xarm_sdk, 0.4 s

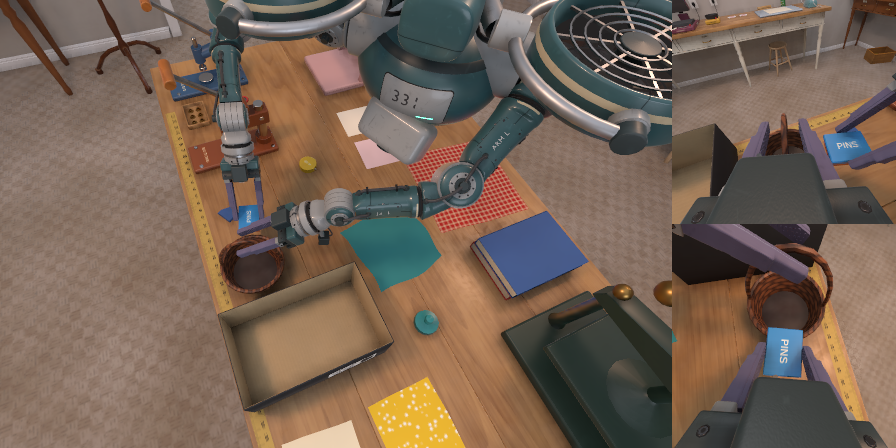R 317 -289 107, 47 25 -85, 48 -88 0, 49. L 407 -241 162, 42 -77 -48, -88 -47 0, 39. Camera 661 39 851, -47 -15 -87, -37 93 4
right.set_servo_cartesian([316.6, -288.9, 107.3, 180.0, -32.1, 28.5])
right.set_gripper_position(519)
left.set_servo_cartesian([407.5, -241.1, 162.2, -179.6, -61.2, -62.1])
left.set_gripper_position(417)

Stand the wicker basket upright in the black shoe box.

right.set_servo_cartesian([316.7, -288.9, 107.3, 180.0, -32.1, 28.5])
right.set_gripper_position(412)
left.set_servo_cartesian([407.5, -240.8, 162.2, -179.5, -61.2, -62.1])
left.set_gripper_position(0)
